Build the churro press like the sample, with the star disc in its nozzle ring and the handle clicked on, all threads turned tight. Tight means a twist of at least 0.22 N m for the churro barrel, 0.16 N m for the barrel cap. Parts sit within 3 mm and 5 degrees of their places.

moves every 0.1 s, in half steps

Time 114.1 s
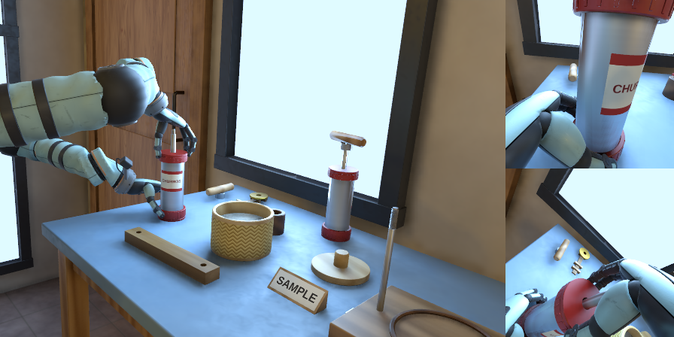C514 R455556501500600500583500556061t509503605i519576606m504576605e448515413 L454592501568564466455500411061t512497604i518423606m504422605e346558525

hold
Rt508524498i497484499
hold
hold
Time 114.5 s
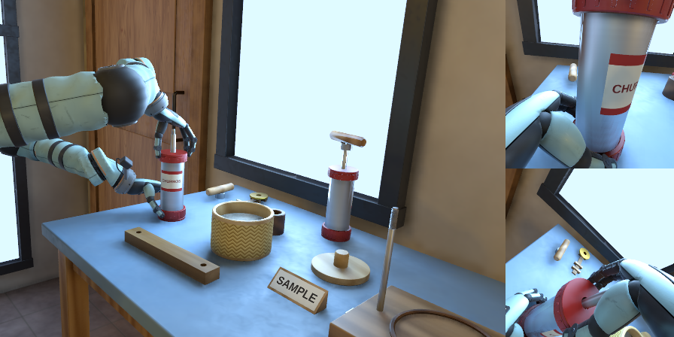C514 R455556501500600500583500556061t511503605i519576606m504576605e448515413 L454592501568564465455500411061t512497604i518423606m504422605e346558525

hold
R498496501500520500500t508524498
R498496501500536500500
R497496499500528500500
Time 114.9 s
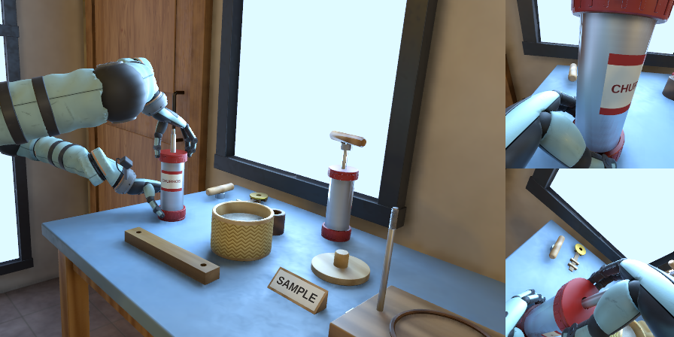C514 R455556501500600500589500545061t512502605i518576606m504576605e447514416 L454592501568564465455500411061t512496604i518423606m504422605e346558525

hold
Lt504473497
Rt510525498
hold
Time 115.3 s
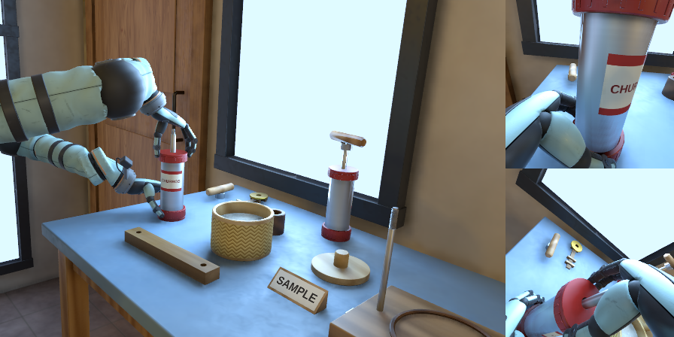C514 R455556501500600500591500542061t511502605i518576606m504576605e446513417 L454592501568564465455500411061t511496604i518423606m504422605e346558525

hold
Rt506513500i499492500m499496500 L497498499502498499500t502486500i499509500m500505500
Rt499500500i500499500m500499500 Lt499500500i500500501m500500501
Rt500499500i500501500m500501500 Lt500501500i500499500m500499500
R497492499500504500500t500499500i499502500m500502500 L496494500t500501500i500499500m500499500
R497470499502506499500t501499500i499502500m500503500 L481480507t500501500i500498500m500498500
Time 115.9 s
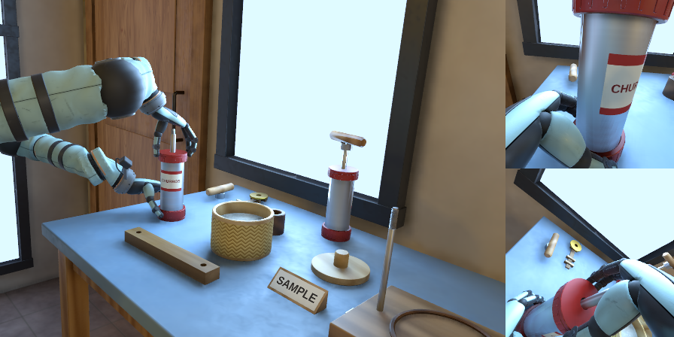C514 R455555501500600500591500541065t510500604i519577605m504577605e446513417 L454592502568564466455500411065t512499604i519421606m504421606e346558526

R499444503504514500500t501498500i500503500m500503500 L464466515t500502500i500498500m500497500e476482529
R508430516514542503500t501493500i500506500m500509500 L448458515t500509500i499493500m500492500e464478536
R518430529524570504500t502493500i500506500 L436458506500498500500t501510500i499492499m500492500e458488535
R520450532524570501500i499505500 L430468475i499495499m500496499e461526517
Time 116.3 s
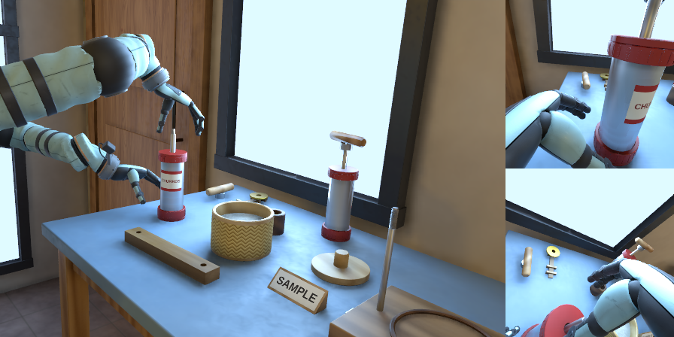C514 R459541506500599513600500505080t512493604i518584605m503586605e441505423 L442584503569564467456501410080t512507604i518413605m504413606e338555533

R515476528519556500500i499503500 L432482443t501502500i500499500e470566493
R508492514511532498500 L448490438e482572478
L466498448500502500500e492558475
L483500468m499500500
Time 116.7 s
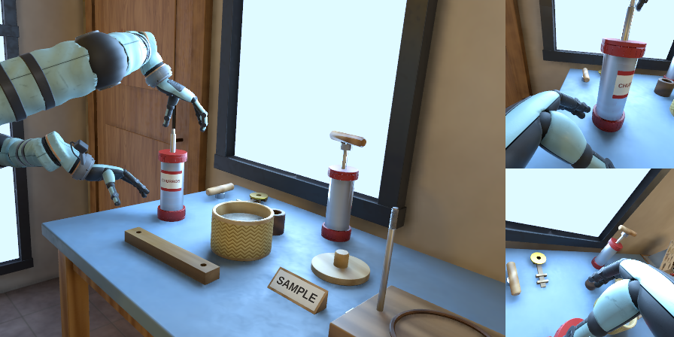C514 R461540509503598519599499485081t512492604i518585605m503587605e436503429 L432583492569564466455500410080t513508604i518413605m504413605e333568530

R498496497
L498498497
hold
hold
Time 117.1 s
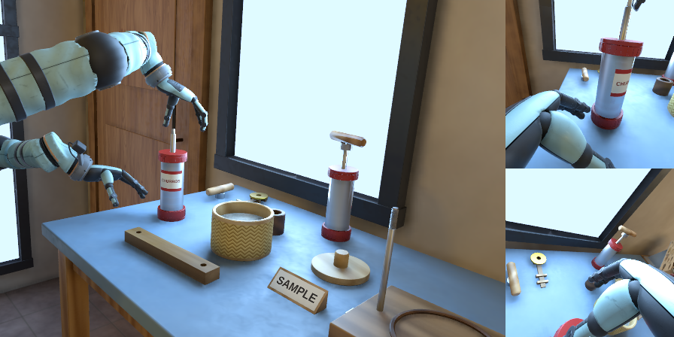C514 R461540509504598519599499485081t512492604i518585606m503587605e436503429 L432583492569564466455500410080t513508604i518413605m503413605e333569529

hold
hold
R498498497 L500498496
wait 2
R499496498
hold
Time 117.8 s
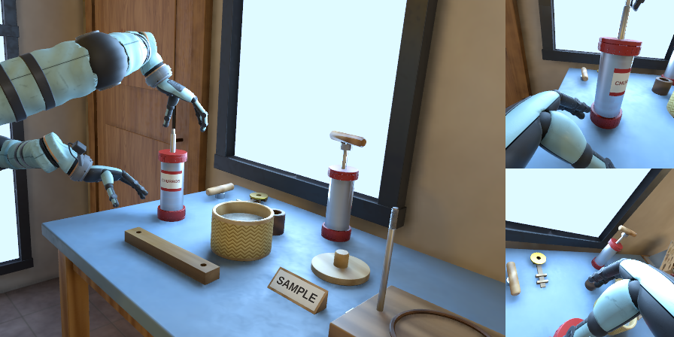C514 R461540509504598519599499485081t512492604i518585606m503587605e436503429 L432583491569564466455500410080t513508604i518413605m503413605e334570529

B503501500
B513504500
B527508500
B539512500
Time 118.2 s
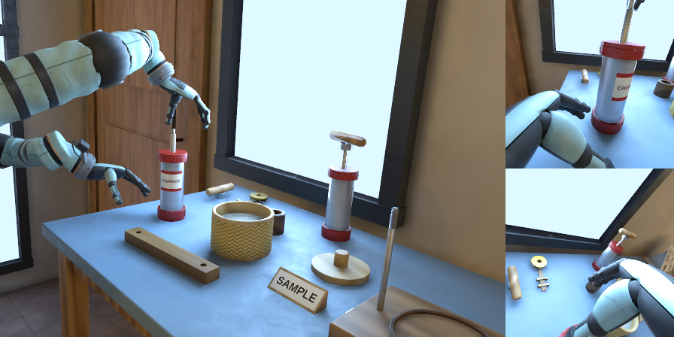C514 R462538511504598519599499485081t512492604i518585606m503587605e439504435 L433582493569564466455501410080t513508604i518413605m503413605e337569534

L505504511 B546515500
B548515500
B544513500
B535511500
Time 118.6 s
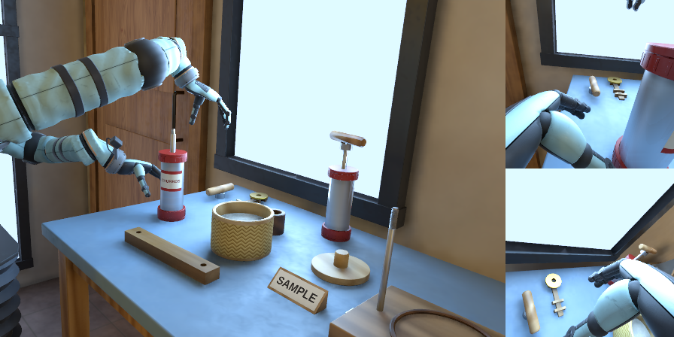C514 R473541532503598518599499485081t512492604i518585606m503587605e449503453 L445583514568564466455500410080t513508604i518413605m503413605e347569553

B522507500
B509503500
hold
hold
